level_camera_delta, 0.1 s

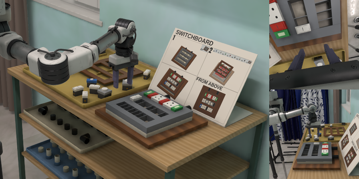R -14 703 1614, 0 100 0, -77 0 -64, 57. Base. Camera 818, 2 41 91, 100 -5 0

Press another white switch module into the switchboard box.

R452500528500500501500 B500500500
